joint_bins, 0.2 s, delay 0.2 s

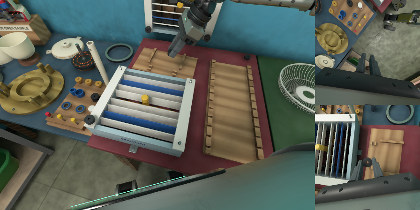R joints 95 47 -103 87 -65 60 -47, 520 -169 121, 9 47 -88, 98 -20 0, 26. L joints 112 77 -84 115 -73 113 -49, 340 349 277, 0 0 -100, -100 0 0, 13. Torso joints 361. Base. Head -13 57. Camera 108 -16 440, 52 -12 -84, -23 -97 0

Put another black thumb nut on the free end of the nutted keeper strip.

123 106 134 109 133 141 104 0 128 128 128 128 128 128 128 29 128 128 128 128 128 128
